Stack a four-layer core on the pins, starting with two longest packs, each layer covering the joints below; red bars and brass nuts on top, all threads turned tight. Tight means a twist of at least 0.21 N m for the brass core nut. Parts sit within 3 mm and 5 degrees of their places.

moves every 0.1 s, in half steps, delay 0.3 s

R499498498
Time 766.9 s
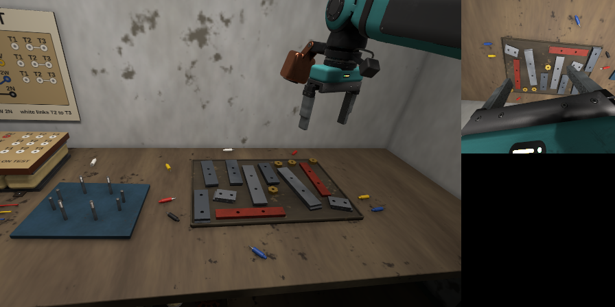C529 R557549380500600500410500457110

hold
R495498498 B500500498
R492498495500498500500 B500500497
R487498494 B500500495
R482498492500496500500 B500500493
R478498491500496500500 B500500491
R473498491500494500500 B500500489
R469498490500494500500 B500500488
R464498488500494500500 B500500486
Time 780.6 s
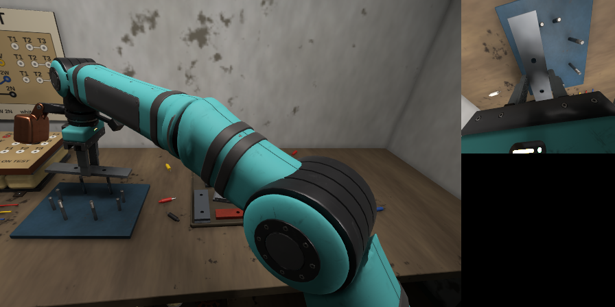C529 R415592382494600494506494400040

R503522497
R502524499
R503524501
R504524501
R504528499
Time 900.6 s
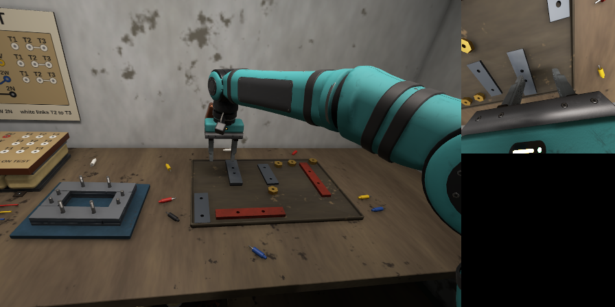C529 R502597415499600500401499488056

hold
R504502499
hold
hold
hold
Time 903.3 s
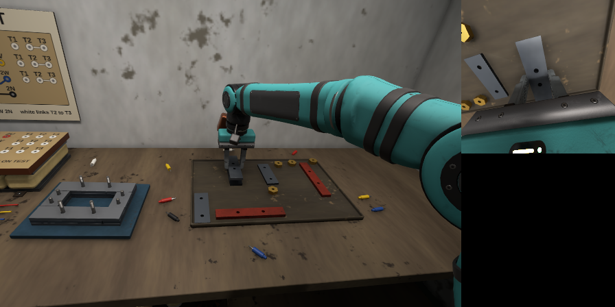C529 R510605420500600500401500488039

R365474439
R362486437
R360492436501502502500
R360494436501502502500
R359496434
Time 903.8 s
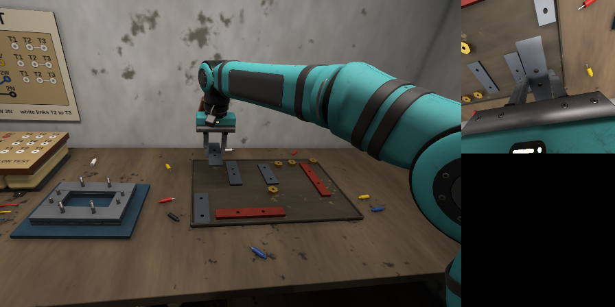C529 R491591412500600500401500489039

R360496436500502500500
R360494436500502500500
R360494436500504500500
R359494434
R359494434
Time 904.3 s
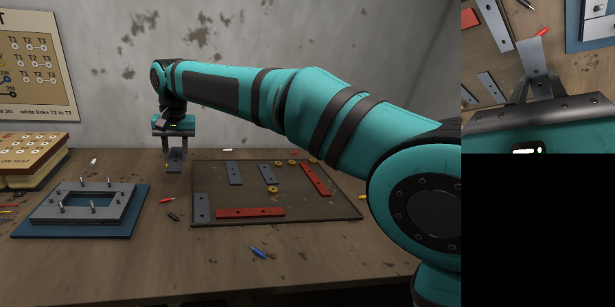C529 R464591400500600500401500490039

R359496434499502503500
R360496436
R360496436501502502500
R360496436
R359496434500502500500
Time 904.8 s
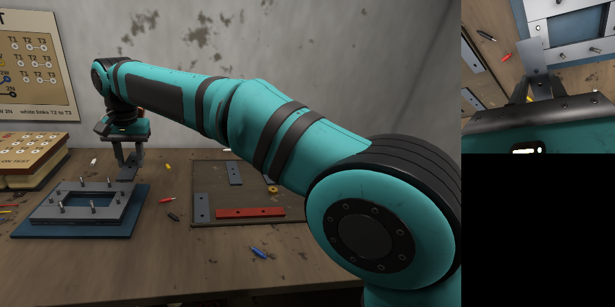C529 R436591387501600500400501492039

R364502437
R380520446
R404540454501502502500
R440546471
R470540483
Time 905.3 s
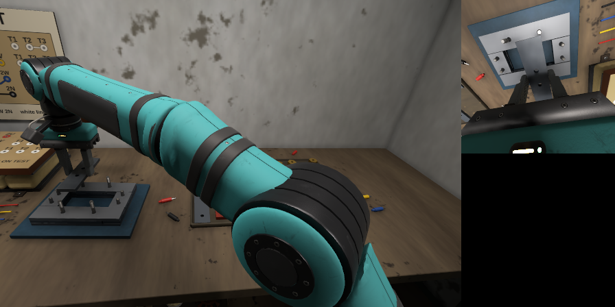C529 R408591375501600500400501493039

R491522493
hold
R501500497
hold
hold
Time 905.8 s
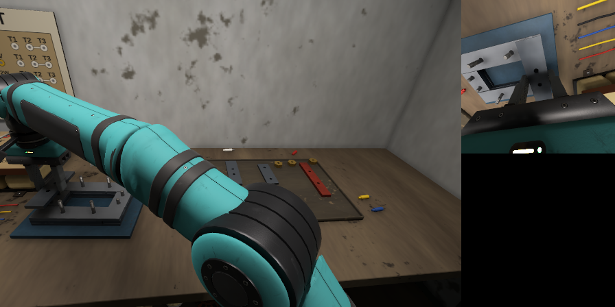C529 R396599370500600500400500494039

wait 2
R501496497
R501500497497500499500
R501508497
R501514497
R501518497500500500500
R501518496
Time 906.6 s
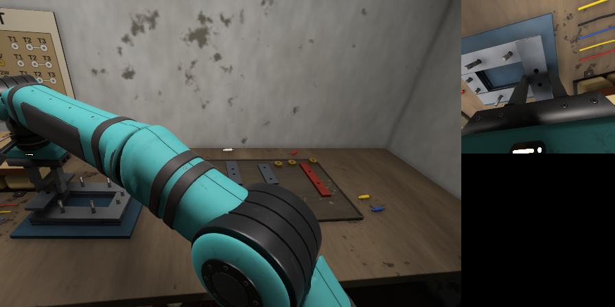C529 R396600369500600500400500494039

R499518496
R499512498
R499506498
hold
hold
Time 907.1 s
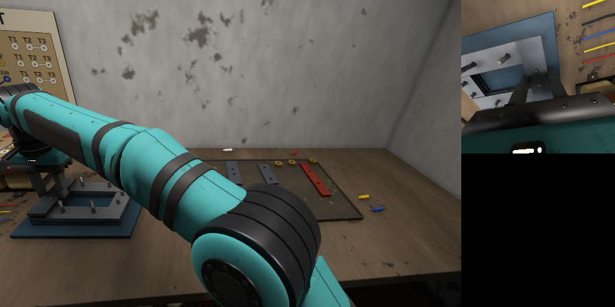C529 R396604369500600500400500494039

hold
R501498497500500500516
hold
hold
R501498497
R501496497
